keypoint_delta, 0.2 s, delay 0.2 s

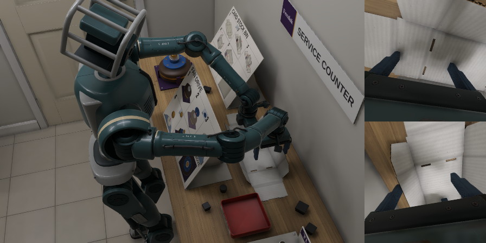R 285 1233 941, 0 100 -1, -98 0 -21, 110. L 208 1279 1091, 0 100 0, 22 0 -97, 110. Base. Camera 2153, -4 74 67, 100 5 0

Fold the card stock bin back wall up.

R472499495481502496509497501 L500511501501499500499500500 B500500500
